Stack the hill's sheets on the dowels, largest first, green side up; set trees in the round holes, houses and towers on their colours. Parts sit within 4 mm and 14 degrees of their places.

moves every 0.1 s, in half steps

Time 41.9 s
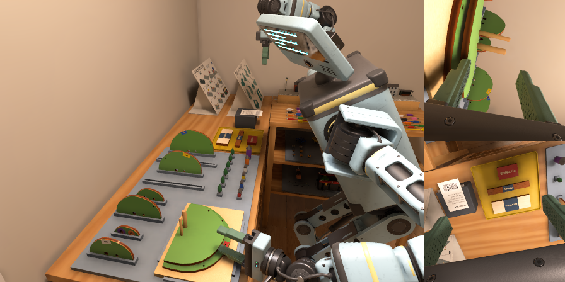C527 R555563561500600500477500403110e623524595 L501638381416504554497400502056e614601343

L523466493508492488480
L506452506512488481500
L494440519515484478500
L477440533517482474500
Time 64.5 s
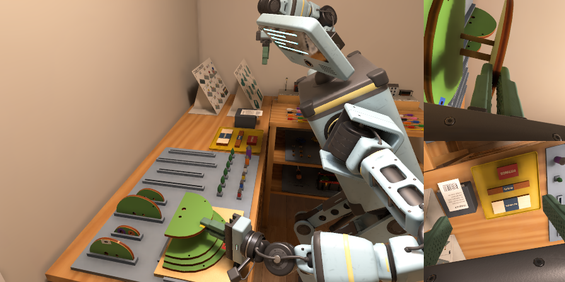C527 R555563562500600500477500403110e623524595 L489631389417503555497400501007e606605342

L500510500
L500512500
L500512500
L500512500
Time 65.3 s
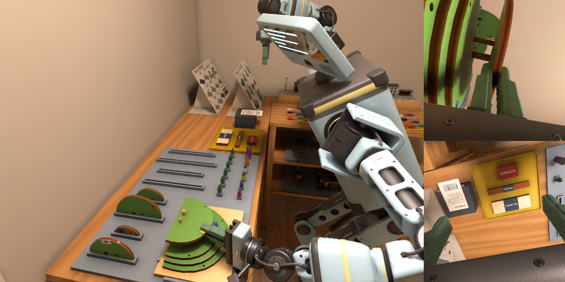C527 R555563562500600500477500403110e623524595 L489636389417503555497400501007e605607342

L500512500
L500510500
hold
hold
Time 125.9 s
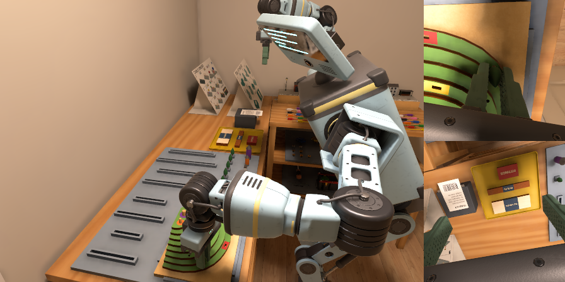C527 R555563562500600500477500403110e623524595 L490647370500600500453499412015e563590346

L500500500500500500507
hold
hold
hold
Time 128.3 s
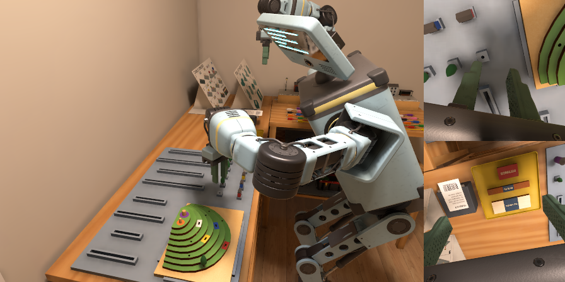C527 R555563562500600500477500403110e623523595 L502635445500600500431500428031e529578373

L514516590502510501500e454496567
L512526571502510501500e466498556
L505530544502508501500
L503526518
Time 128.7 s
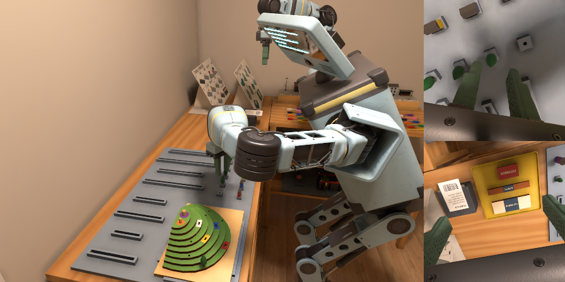C527 R555563562500600500477500403110e623523595 L504640460499600500426500433031e521578385

L501514504
hold
hold
L500502500
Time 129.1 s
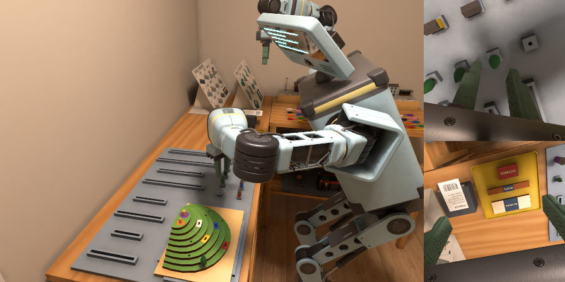C527 R555563562500600500477500403110e623523595 L504641461499600501426500433031e521579386

L500510500
L500522500
L500532500
L500538500
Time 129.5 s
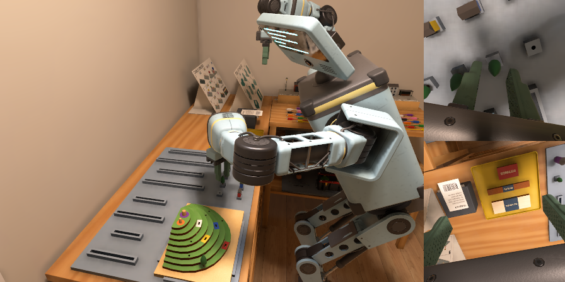C527 R555563562500600500477500403110e623523595 L504647461499600501426500433031e521581386

L500530500
L501520498
hold
L500502500
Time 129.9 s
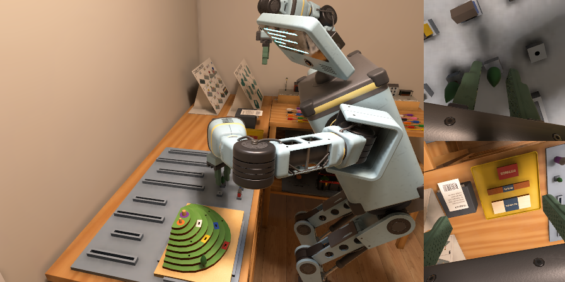C527 R555563562500600500477500403110e623523595 L504650461499600501426500433031e520584386

hold
L500500500500500500481
hold
hold
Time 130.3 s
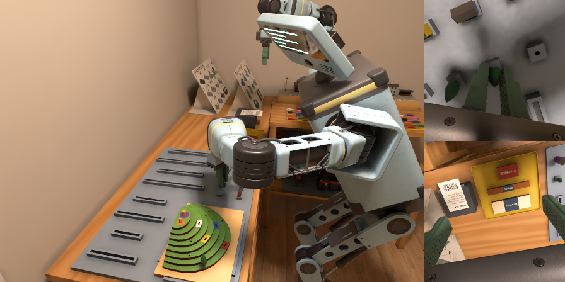C527 R555563562500600500477500403110e623523595 L504650461499600501426500433015e520584386

hold
L500494500
L500482500500500500496
L498470493
L496464480
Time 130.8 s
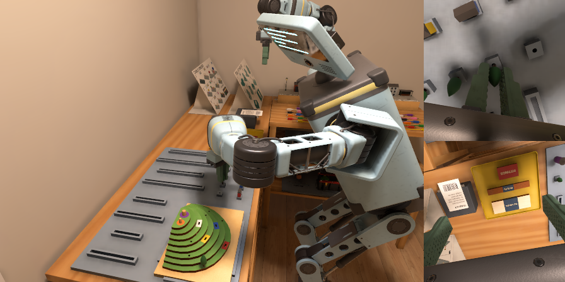C527 R555563562500600500477500403110e623523595 L504648461499600501426500433015e521582385

Re500502500 L491464455e523482465
L482464430e535486448
L479468412e545496436
L477472405e552500432
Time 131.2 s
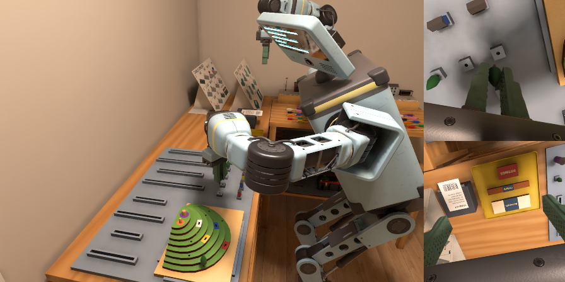C527 R555562562500600500478500403110e623523595 L501640449499600501426500433015e528580374

L478476401e552504439
L478476401498500499500e553506443
L476476402e551504451
L478482401
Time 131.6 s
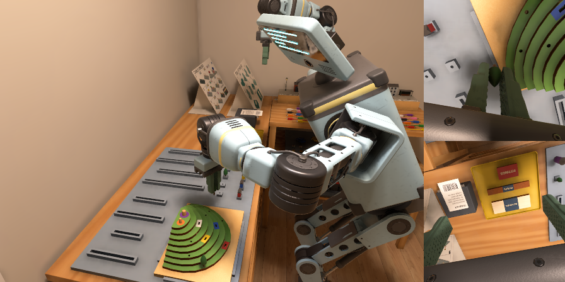C527 R555563562500600500477500403110e623524595 L496634425500600501425500433015e539581361

L476478401
L476482401
L476484401
L476488401
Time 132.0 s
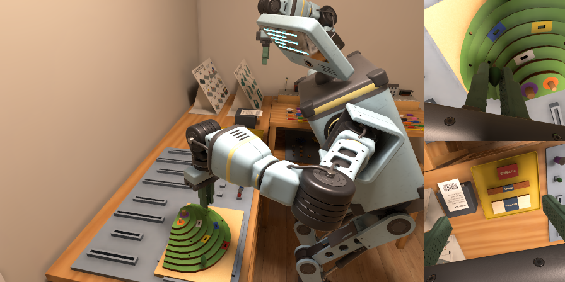C527 R555563562500600500477500403110e623524595 L491630406500600500425500433015e549584354

L472496401
L468504402e520502489
L467514410
L467526425
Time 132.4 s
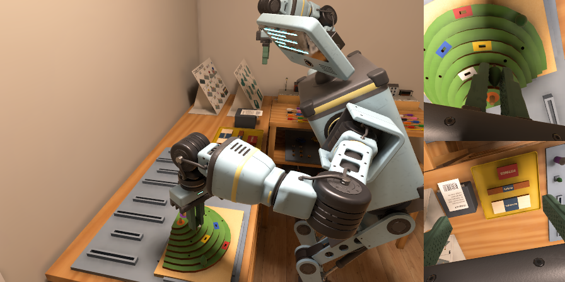C527 R555563561500600500478500403110e623524595 L485630385500600500426500433015e554585351

L473534446
L484532470
L495528490
L499522497
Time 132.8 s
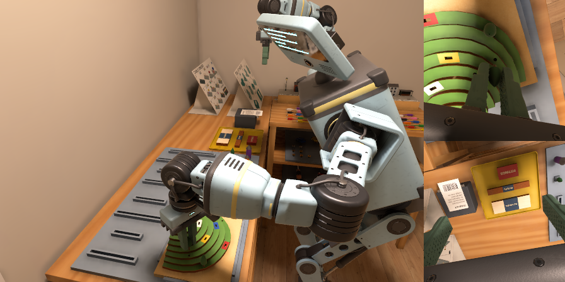C527 R555563562500600500477500403110e623524595 L480637375500600500425500433015e554587351

L500514500
hold
hold
hold
L499502502
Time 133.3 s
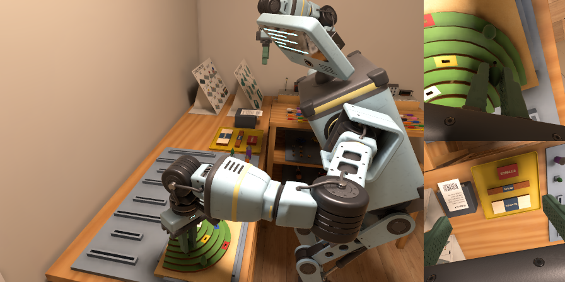C527 R555563562500600500477500403110e623524595 L481639375499600500426499433015e554587351

L498506499
L498510499
L498512499
L500512500
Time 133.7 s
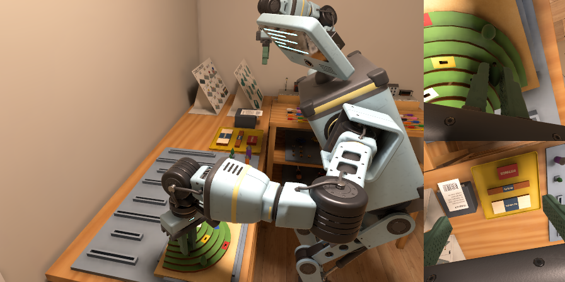C527 R555563562500600500477500403110e623524595 L480641375499600500426499433015e553587351

L500512500
L500512500
L500508500
hold
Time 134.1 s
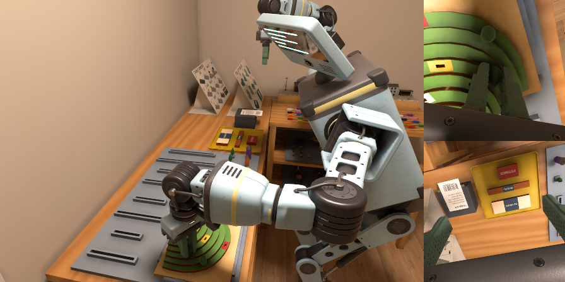C527 R555563562500600500477500403110e623524595 L480643375499600500426499433015e553588351

hold
L500500500500500500510
L500500500500500500507
hold
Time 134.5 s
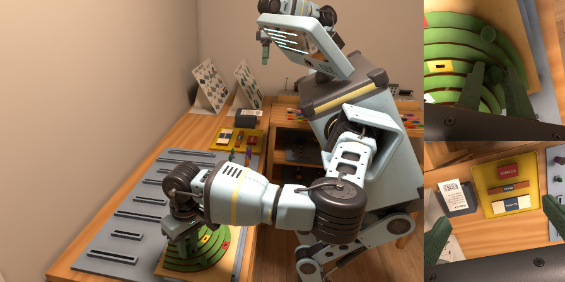C527 R555563562500600500477500403110e623524595 L480643375499600500426499433022e553588351

hold
L500496500
L500486500
L500472500
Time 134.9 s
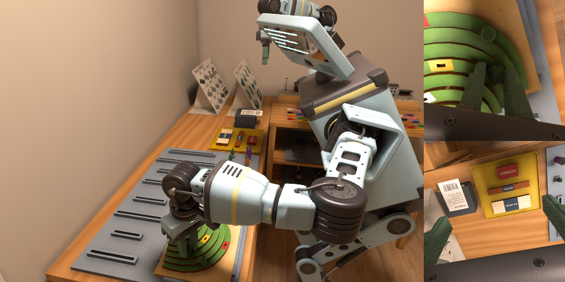C527 R555563562500600500477500403110e623524595 L480642375499600500426499433022e553588351

L501458503
L503452509
L510460530500502500500
L516472555500504500509
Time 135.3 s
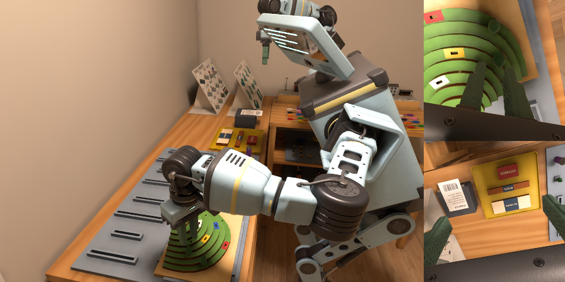C527 R555563562500600500477500403110e623524595 L481634376499600500426499433022e553586351

L522484578501504498500e489488509
L525492594501504498500e484484512
L527496601500506500500
L527500601500506500500
